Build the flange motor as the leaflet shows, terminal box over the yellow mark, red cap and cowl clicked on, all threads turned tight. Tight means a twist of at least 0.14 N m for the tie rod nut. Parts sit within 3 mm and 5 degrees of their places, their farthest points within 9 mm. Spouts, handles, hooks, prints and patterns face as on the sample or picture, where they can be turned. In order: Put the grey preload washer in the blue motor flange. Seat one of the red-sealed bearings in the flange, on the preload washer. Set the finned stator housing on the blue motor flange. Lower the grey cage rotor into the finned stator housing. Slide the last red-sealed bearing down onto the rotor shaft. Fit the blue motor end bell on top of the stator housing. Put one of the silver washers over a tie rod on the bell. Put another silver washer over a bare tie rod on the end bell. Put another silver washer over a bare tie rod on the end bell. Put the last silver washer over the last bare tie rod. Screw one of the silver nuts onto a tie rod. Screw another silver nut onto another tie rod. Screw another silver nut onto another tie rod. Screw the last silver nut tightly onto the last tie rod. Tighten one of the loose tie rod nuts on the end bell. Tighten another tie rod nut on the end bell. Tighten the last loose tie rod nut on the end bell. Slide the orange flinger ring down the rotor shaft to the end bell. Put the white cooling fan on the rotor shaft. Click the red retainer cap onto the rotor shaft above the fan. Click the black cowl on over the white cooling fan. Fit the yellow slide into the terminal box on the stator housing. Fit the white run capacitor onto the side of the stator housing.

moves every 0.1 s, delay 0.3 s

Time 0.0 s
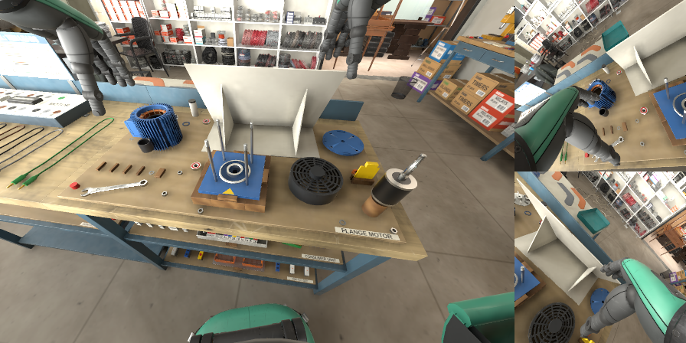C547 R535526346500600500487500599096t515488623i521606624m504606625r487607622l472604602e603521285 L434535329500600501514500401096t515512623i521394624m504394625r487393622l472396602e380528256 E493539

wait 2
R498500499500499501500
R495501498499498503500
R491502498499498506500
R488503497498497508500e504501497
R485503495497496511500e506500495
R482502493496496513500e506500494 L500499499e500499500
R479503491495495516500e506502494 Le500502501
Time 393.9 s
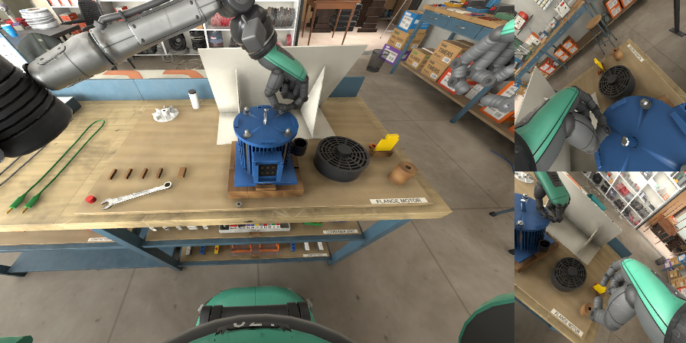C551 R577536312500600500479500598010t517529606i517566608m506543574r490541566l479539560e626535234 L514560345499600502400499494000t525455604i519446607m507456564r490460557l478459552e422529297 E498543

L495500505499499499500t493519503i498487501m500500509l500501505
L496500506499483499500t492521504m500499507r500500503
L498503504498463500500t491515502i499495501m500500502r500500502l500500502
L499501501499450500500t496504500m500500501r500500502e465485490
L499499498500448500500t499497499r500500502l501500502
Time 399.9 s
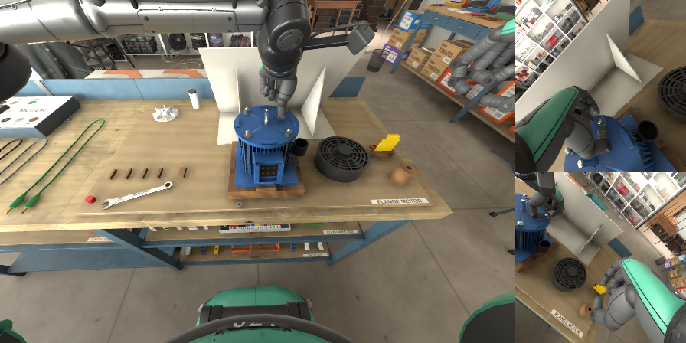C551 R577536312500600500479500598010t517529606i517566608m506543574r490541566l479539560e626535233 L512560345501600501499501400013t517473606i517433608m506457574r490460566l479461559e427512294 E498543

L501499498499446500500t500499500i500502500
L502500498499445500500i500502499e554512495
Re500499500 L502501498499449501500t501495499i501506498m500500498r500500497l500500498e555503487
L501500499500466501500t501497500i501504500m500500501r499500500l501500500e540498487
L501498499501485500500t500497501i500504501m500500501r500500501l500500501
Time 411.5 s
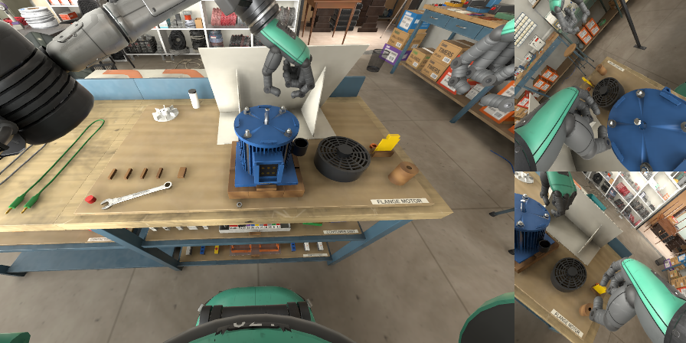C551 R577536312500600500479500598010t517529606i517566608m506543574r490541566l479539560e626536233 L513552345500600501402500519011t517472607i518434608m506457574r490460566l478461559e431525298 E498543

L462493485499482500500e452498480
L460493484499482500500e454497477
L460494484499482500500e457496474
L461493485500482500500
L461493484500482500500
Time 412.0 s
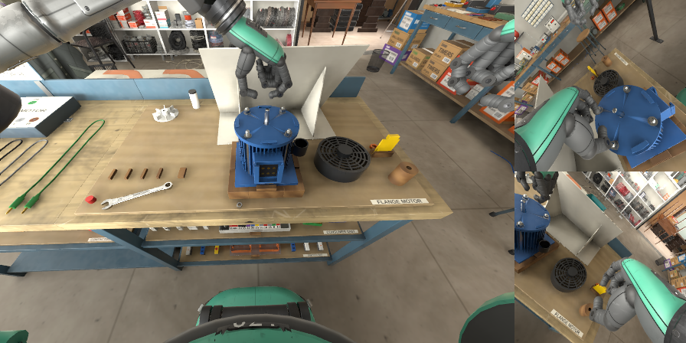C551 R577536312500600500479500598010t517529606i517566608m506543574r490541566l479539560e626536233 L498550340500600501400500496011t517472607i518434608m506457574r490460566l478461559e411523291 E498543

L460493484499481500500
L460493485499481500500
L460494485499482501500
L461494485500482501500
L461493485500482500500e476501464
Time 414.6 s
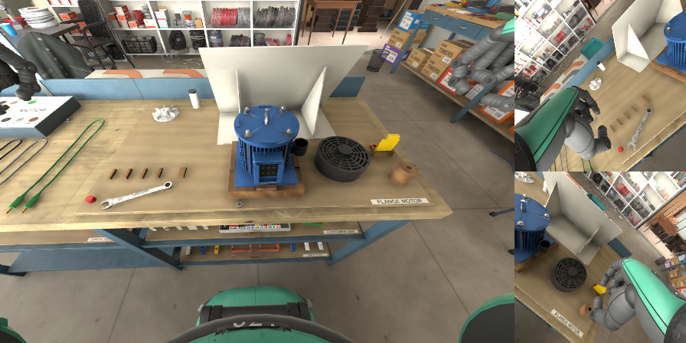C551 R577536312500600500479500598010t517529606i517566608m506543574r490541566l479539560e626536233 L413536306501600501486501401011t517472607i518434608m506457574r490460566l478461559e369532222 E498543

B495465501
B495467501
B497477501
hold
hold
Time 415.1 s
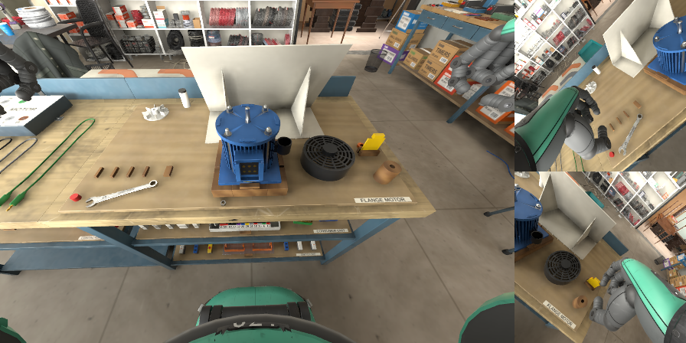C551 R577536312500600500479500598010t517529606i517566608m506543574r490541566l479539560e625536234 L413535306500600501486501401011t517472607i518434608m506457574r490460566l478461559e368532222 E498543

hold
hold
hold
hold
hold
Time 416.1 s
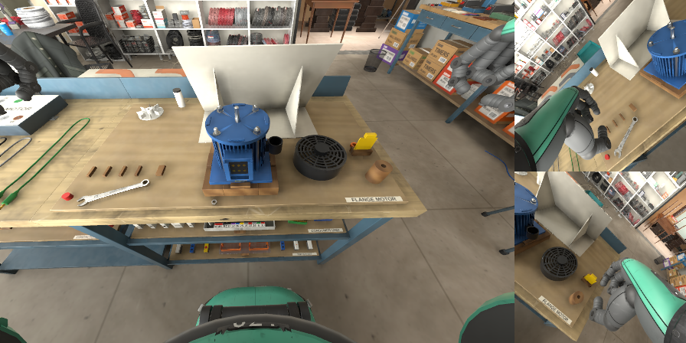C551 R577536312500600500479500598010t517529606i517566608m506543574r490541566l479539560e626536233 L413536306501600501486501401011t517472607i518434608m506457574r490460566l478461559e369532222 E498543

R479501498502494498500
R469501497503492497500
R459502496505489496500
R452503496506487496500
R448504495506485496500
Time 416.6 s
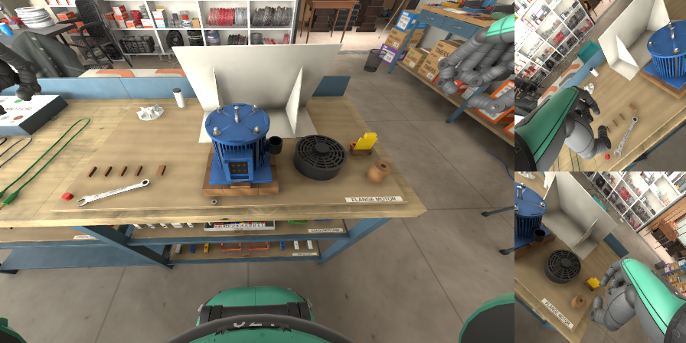C551 R571536312502600502473498596010t517529606i517566608m506543574r490541566l479539560e626534234 L413536306500600501486501401011t517472607i518434608m506457574r490460566l478461559e369532222 E498543

R446504495506485495500
R445503495506485495500
R445503495506485496500
R446504494507485496500
R447505494507485496500e480467528
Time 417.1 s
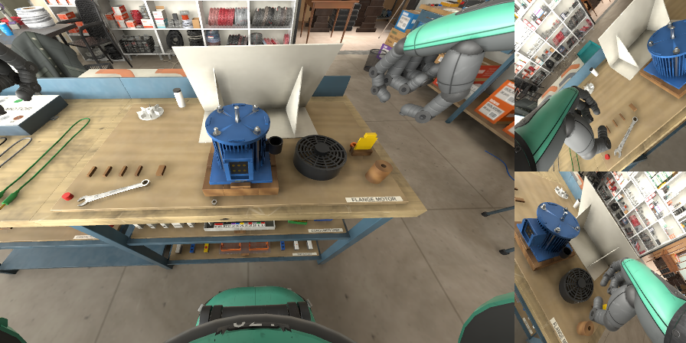C551 R545538310509599514450492586010t517529606i517566608m506543574r490541566l479539560e624524243 L413536306500600501486501401011t517472607i518434608m506457574r490460566l478461559e369532222 E498543

R447508495507485495500
R448511495506484495500
R449517495506484495500
R451523496507484496500e466479531
R455529496507484496500
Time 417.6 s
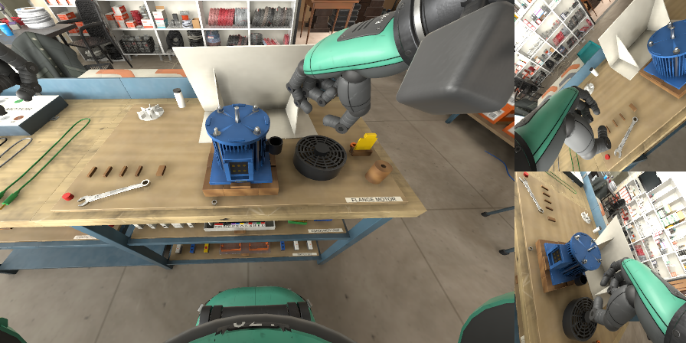C551 R517541307513595528428489569010t517529606i517566608m506543574r490541566l479539560e614507258 L413536306500600501486501401011t517472607i518434608m506457574r490460566l478461559e369532222 E498543

R459533496507484495500
R462537497507484495500
R464540497507484496500e462502531
R466541497507485496500
R467542497507485496500
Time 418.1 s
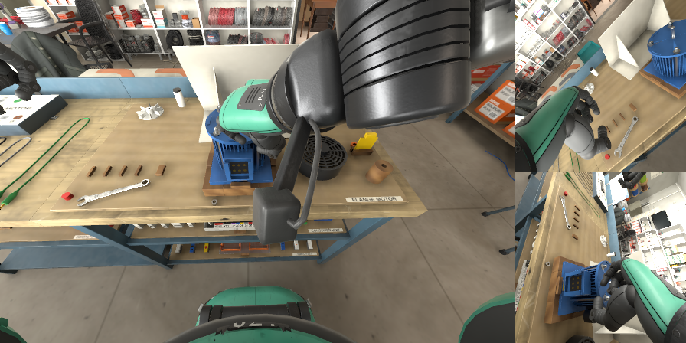C551 R494555305512590542411491544010t517529606i517566608m506543574r490541566l479539560e596496275 L413535306500600501486501401011t517472607i518434608m506457574r490460566l478461559e369532222 E498543

R467542497506485495500
R468541498506485495500e459519524
R471537499506487496500e463518519
R476532499505489497500e469517514
R484527502504492498500
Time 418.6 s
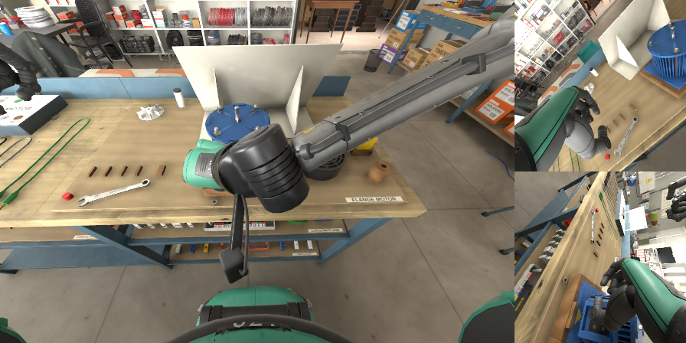C551 R476577304506584554402496517010t517529606i517566608m506543574r490541566l479539560e575501291 L413536306500600501486501401011t517472607i518434608m506457574r490460566l478461559e369532222 E498543

R491522505502495499500
R496516506
R499511506
R500506503
hold
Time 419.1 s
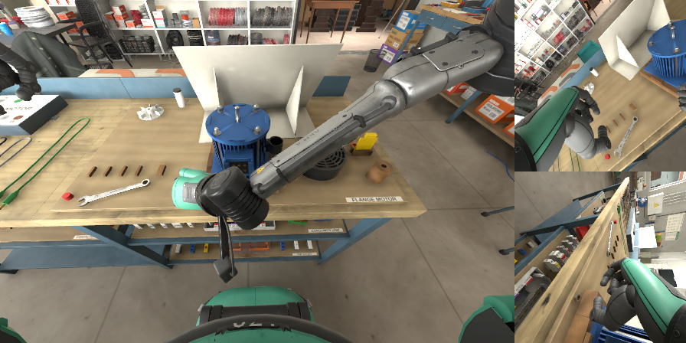C551 R466592305501580560400500502010t517529606i517566608m506543574r490541566l479539560e561510298 L413536306500600501486501401011t517472607i518434608m506457574r490460566l478461559e369532222 E498543

hold
hold
R500505502
R499510503
R498513503
R498513502
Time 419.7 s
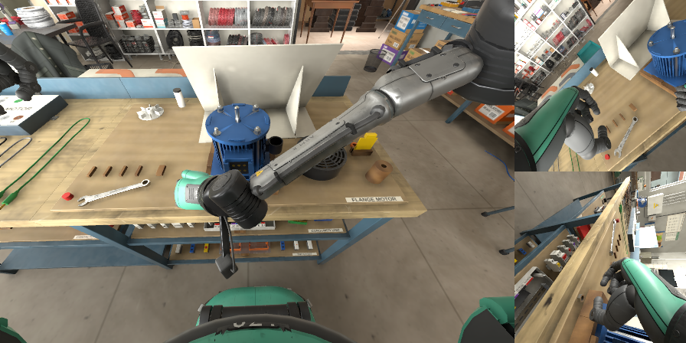C551 R466594306501580560400500502010t517529606i517566608m506543574r490541566l479539560e561512299 L413536306500600501486501401011t517472607i518434608m506457574r490460566l478461559e369532222 E498543

R499511502
R500508501
R501504500
hold
hold
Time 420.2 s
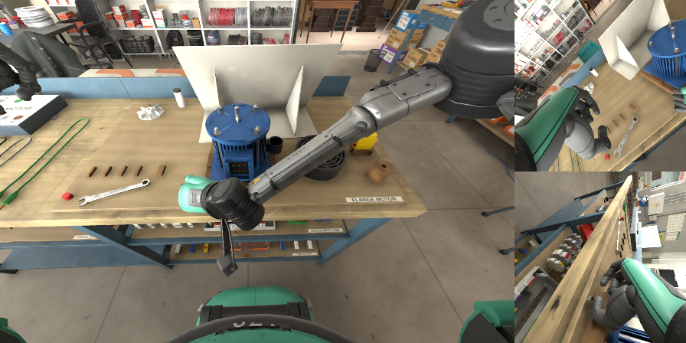C551 R465600307501580560400500502010t517529606i517566608m506543574r490541566l479539560e559517301 L413536306500600501486501401011t517472607i518434608m506457574r490460566l478461559e369532222 E498543

hold
R496501500t502499502e500509502
R493501500e499513503
R490501500e497513503
R489501500e493511502
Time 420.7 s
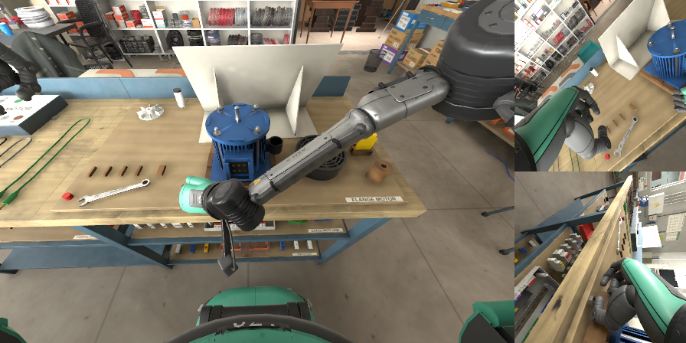C551 R465601307501580560400500502010t516529605i517566608m506543574r490541566l479539560e559518301 L413536306500600501486501401011t517472607i518434608m506457574r490460566l478461559e369532222 E498543

R488501499t503499501
R488500499t501500500
R489499499
R491499500t499501499
R495499500
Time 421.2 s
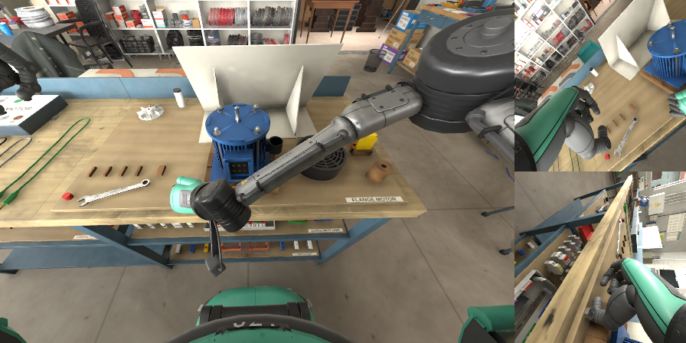C551 R459601307501580560400500502011t518528607i517566608m506543574r490541566l479539560e557523302 L413536306500600501486501401011t517472607i518434608m506457574r490460566l478461559e369532222 E498543

hold
hold
R501495500
R502491499
R507490497
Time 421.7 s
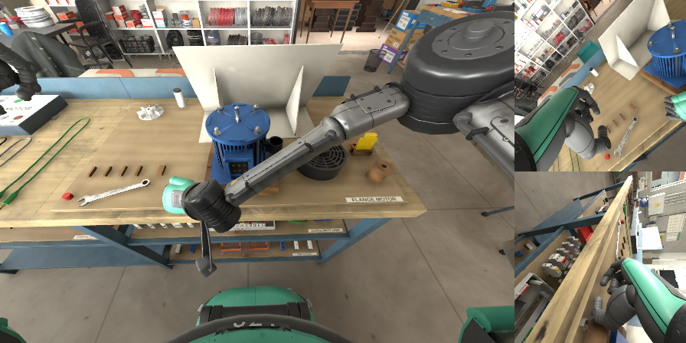C551 R456601307501580560400500502010t518529606i517566608m506543574r490541566l479539560e553524302 L413536306500600501486501401011t517472607i518434608m506457574r490460566l478461559e369532222 E498543

R513493495
R521496494
R526499494
R524501494e521497497
R518504496e515499498
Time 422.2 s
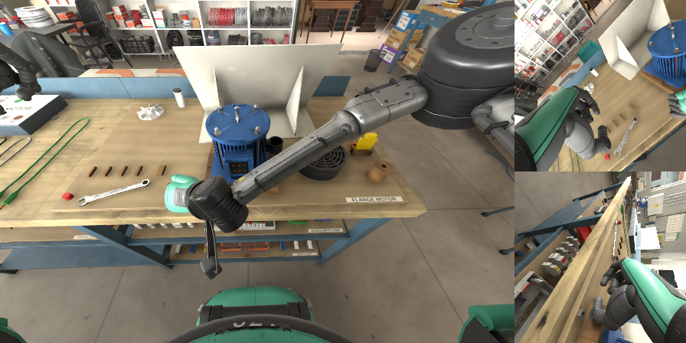C551 R460597305501580560400500502010t518529606i517566608m506543574r490541566l479539560e557522302 L413536306501600501486501401011t517472607i518434608m506457574r490460566l478461559e369532222 E498543

R509508498e507503500
R502511500e499507501
R496507502
R493503503
R492500503
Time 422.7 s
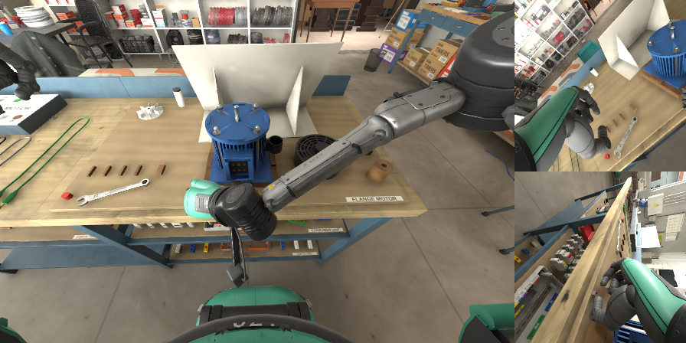C551 R469599303501580560400500502010t518529606i517566608m506543574r490541566l479539560e566522301 L413535306500600501486501401011t517472607i518434608m506457574r490460566l478461559e369532222 E498543

R492499504
R493500504
R493500504
R492499504
R492499504
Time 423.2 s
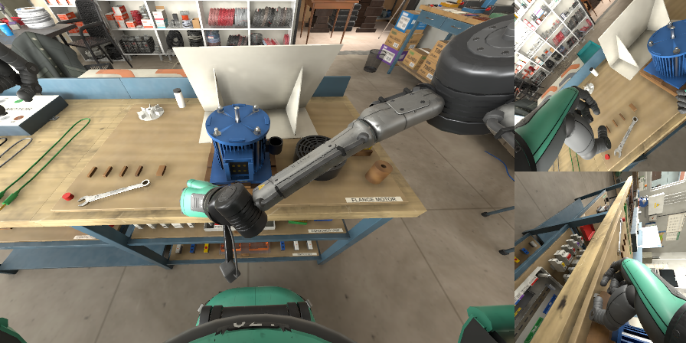C551 R466601305501580560400500502010t518529606i517566608m506543574r490541566l479539560e563524302 L413536306500600501486501401011t517472607i518434608m506457574r490460566l478461559e369532222 E498543

R493500504
R494500503
hold
hold
hold
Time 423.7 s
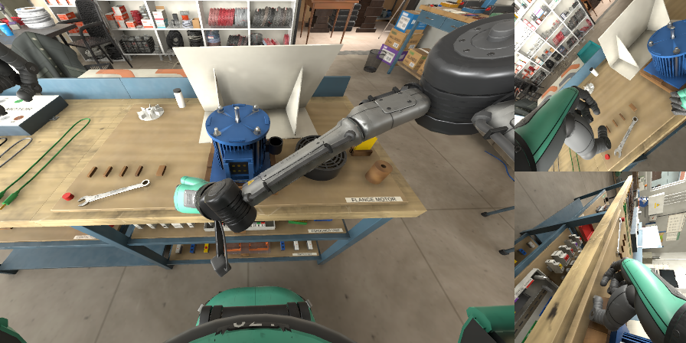C551 R462601307501580560400500502010t518529606i517566608m506543574r490541566l479539560e559524302 L413536306500600501486501401011t517472607i518434608m506457574r490460566l478461559e369532222 E498543

R501498500
R503495499
R508495500
R512498502
R509502502e508498499
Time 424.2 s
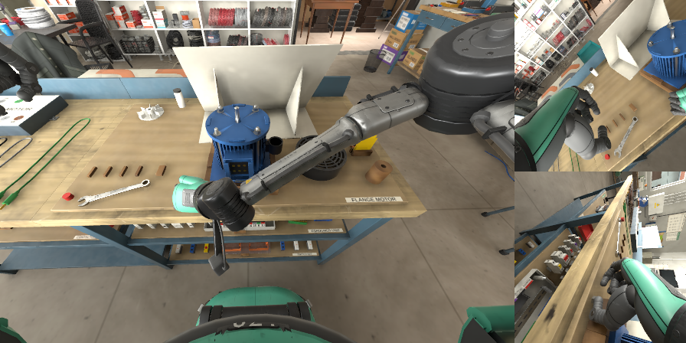C551 R462600307501580560400500502010t518529606i517566608m506543574r490541566l479539560e559524302 L413536306500600501486501401011t517472607i518434608m506457574r490460566l478461559e369532222 E498543

R503505502e500501500
R496504501e495502501
R493502500e492502501
R491500499
R492500499
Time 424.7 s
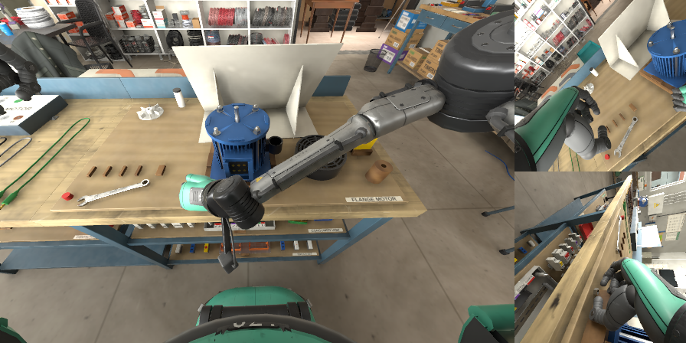C551 R465601308501580560400500502010t518529606i517566608m506543574r490541566l479539560e562523302 L413536306500600501486501401011t517472607i518434608m506457574r490460566l478461559e369532222 E498543

R492499500
R491499500
R491500500
R492500500
R493500500
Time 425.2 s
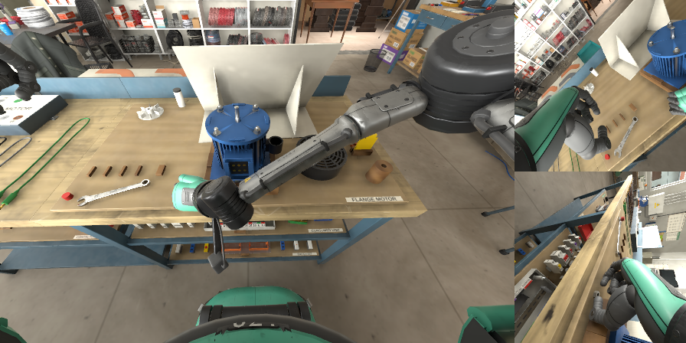C551 R461601308501580560400500502010t518529606i517566608m506543574r490541566l479539560e558523302 L413535306500600501486501401011t517472607i518434608m506457574r490460566l478461559e369532222 E498543

R494499499
R496499499
hold
hold
hold
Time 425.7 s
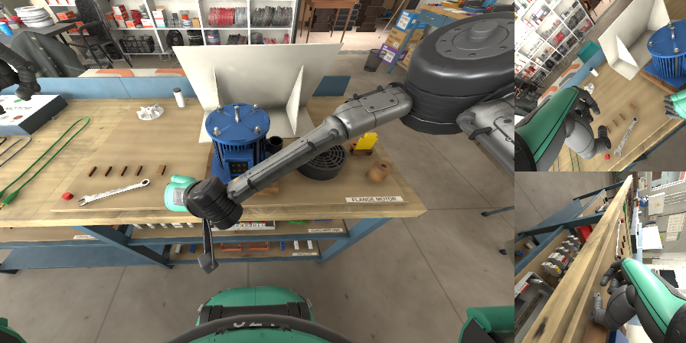C551 R457601308501580560400500502010t518529606i517566608m506543574r490541566l479539560e554524302 L413536306500600501486501401011t517472607i518434608m506457574r490460566l478461559e369532222 E498543

R498500502500505500500
R496500504500510500500
R494500505500515500500
R493500505500517500500e476505499
R492500505501515500500
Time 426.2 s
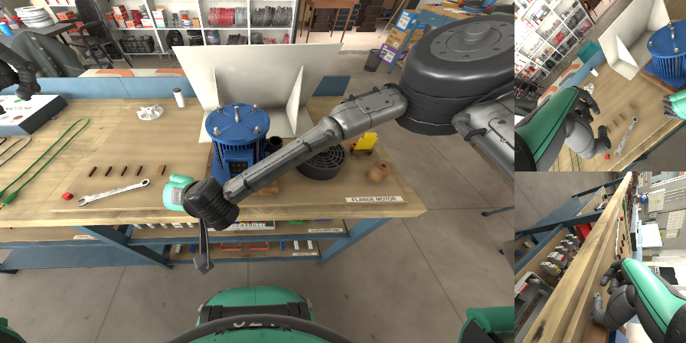C551 R456601308504580560400500507010t518529606i517566608m506543574r490541566l479539560e553525302 L413535306500600501486501401011t517472607i518434608m506457574r490460566l478461559e369532222 E498543

R493499505501511500500
R493500506500508500500
R493499506500507500500e490511499
R492500506500507500500e490514499
R492500506500507500500e491514499
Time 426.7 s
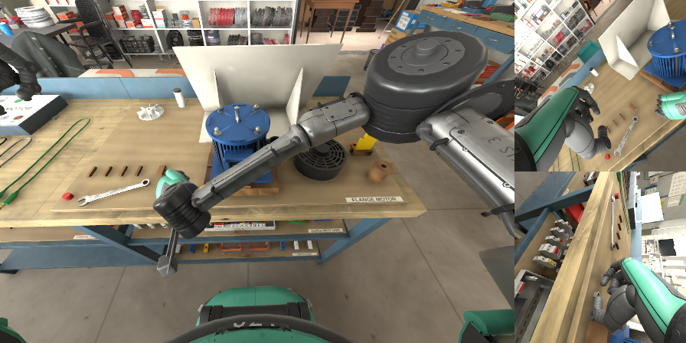C551 R453601312519580557405500532010t518529606i517566608m506543574r490541566l479539560e542528302 L413536306500600501486501401011t517472607i518434608m506457574r490460566l478461559e369532222 E498543

R493500506500507500500e491514499
R493499506501507500500e491513498
R493500506501507500500e491513498
R493498506500506500500e491512497
R496496502500504500500e496510499
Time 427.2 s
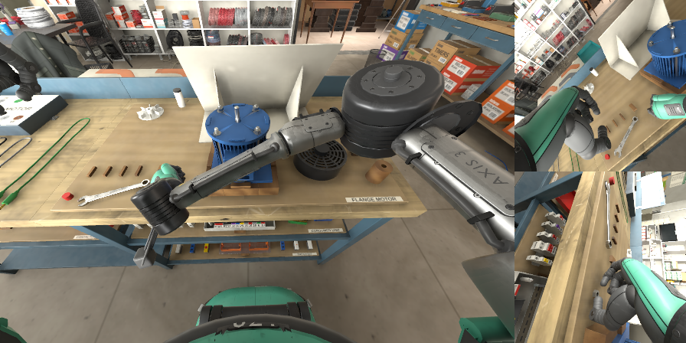C551 R449601314526580554410500543010t518529606i517566608m506543574r490541566l479539560e538534302 L413536306500600501486501401011t517472607i518434608m506457574r490460566l478461559e369532222 E498543

R499490500500502501500e500506500
R501491498497501502500e506507501
R501491499494501504500e511510501
R502494499489501507500e516516501
R502496500486501509500e520516502
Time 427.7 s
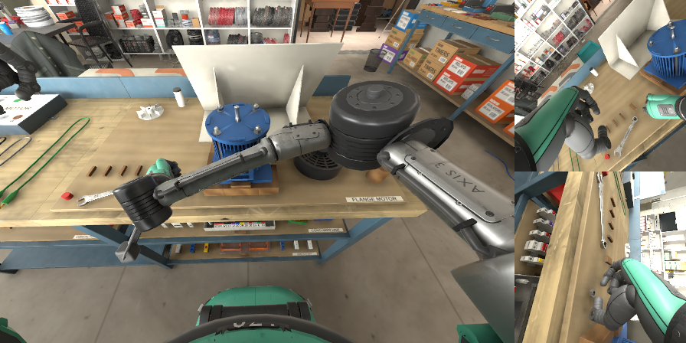C551 R447598316529581551413500550010t518529606i517566608m506543574r490541566l479539560e535539301 L413535306500600501486501401011t517472607i518434608m506457574r490460566l478461559e369532222 E498543

R502496500484502510500
R502496500484502510500
R502496500484501510500
R501497500484501510500
R501497500486502509500
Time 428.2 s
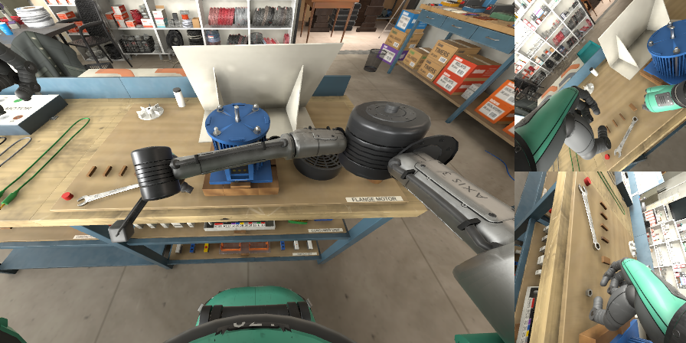C551 R448596314517595528415500553010t518529606i517566608m506543574r490541566l479539560e545547301 L413535306500600501486501401011t517472607i518434608m506457574r490460566l478461559e369532222 E498543

R501498500489502507500
R501499500493501504500
hold
hold
R500500500501496500500
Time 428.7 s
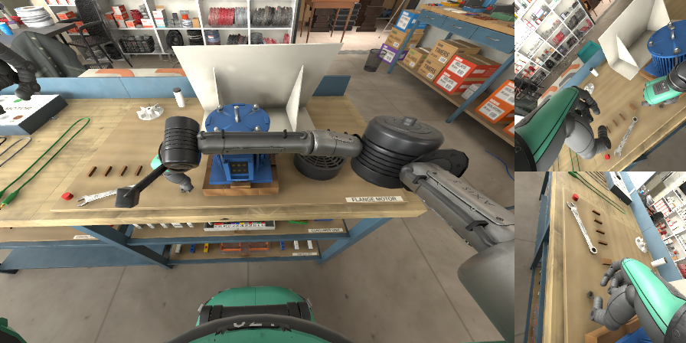C551 R448595314504600507416500555010t518529606i517566608m506543574r490541566l479539560e552551301 L413535306500600501486501401011t517472607i518434608m506457574r490460566l478461559e369532222 E498543

R499501500502493500500
R499501501502490499500
R500502501502488499500
R500502501501488499500
R500502501501491500500
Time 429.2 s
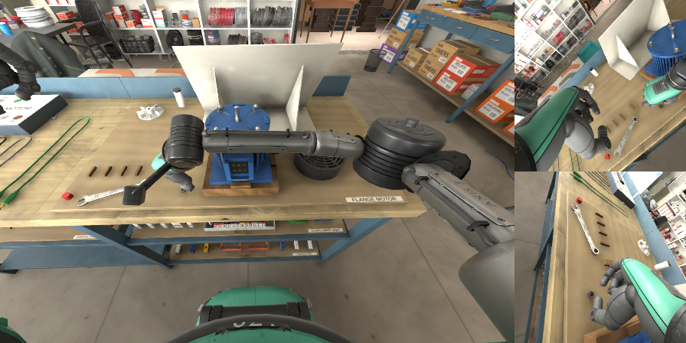C551 R447595314504600507413500549010t518529606i517566608m506543574r490541566l479539560e553552301 L413535306500600501486501401011t517472607i518434608m506457574r490460566l478461559e369532222 E498543

R500500501501495500500
R500500500
hold
hold
R500504499500501500500e500498500
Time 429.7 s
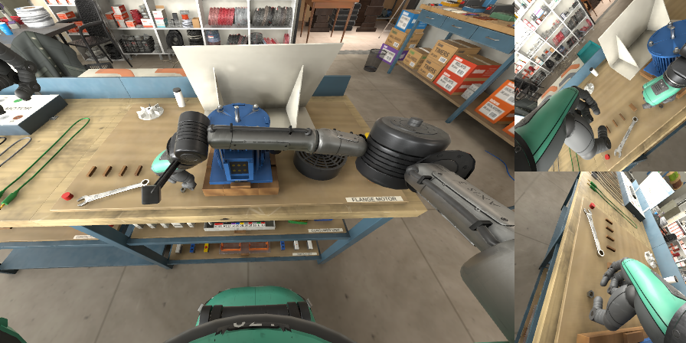C551 R447596315503599510406500535010t518529606i517566608m506543574r490541566l479539560e554552301 L413535306500600501486501401011t517472607i518434608m506457574r490460566l478461559e369532222 E498543

R500508499
R500511499500501500500
R500513499
R500512500
R500511500
hold
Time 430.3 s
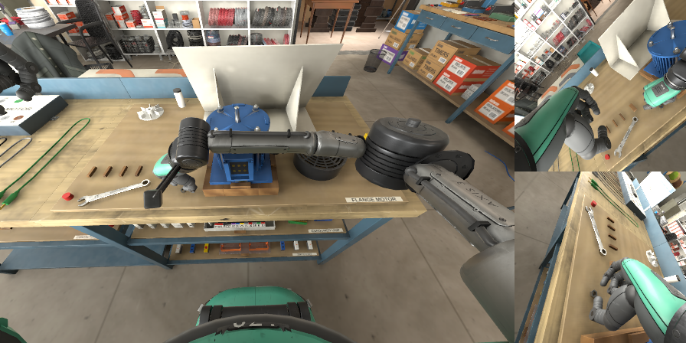C551 R447599314504599510407500536010t518529606i517566608m506543574r490541566l479539560e554552301 L413536306500600501486501401011t517472607i518434608m506457574r490460566l478461559e369532222 E498543

R501503499
hold
hold
R501502499
R501501499t500502500i500498501
Rt500504500i500496501
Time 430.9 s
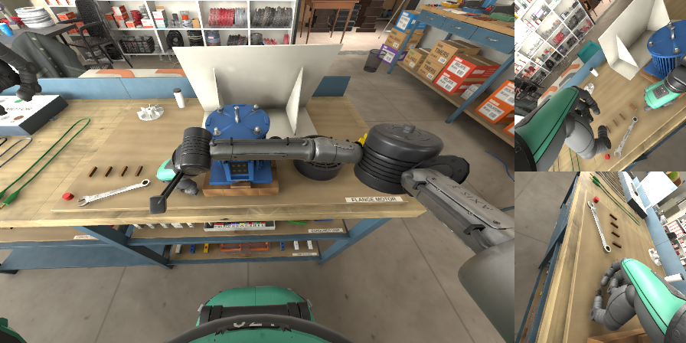C551 R447603314503599510407499536010t518529606i518565607m506543574r490541566l479539560e554554300 L413536306500600501486501401011t517472607i518434608m506457574r490460566l478461559e369532222 E498543

hold
Rt500503500i501495500
Rt500502500i501495500
Ri501495500
Rt500502500i500495500
Rt500502500i500495500
Rt500499499i500499499
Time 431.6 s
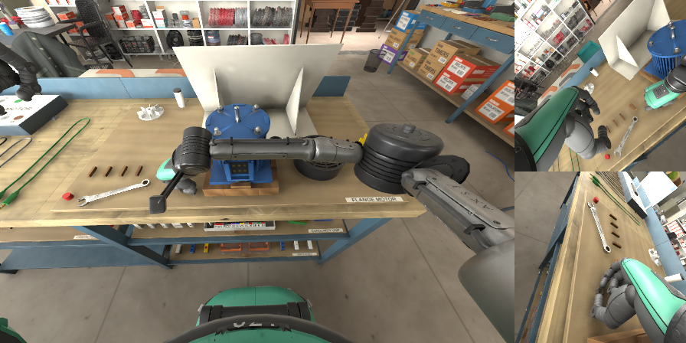C551 R447603314503599510407499536004t518534606i518562608m506543574r490541566l479539560e554554300 L413536306500600501486501401011t517472607i518434608m506457574r490460566l478461559e369532222 E498543

Rt501502498i501497498m500500498r500500499l500500498
Rt501505497i501494497m500500497r500500497
Rt501506497m500500497l501500497
Rt500506498i501493498m500500497r500500497
Rm500500497r500500497l501501497
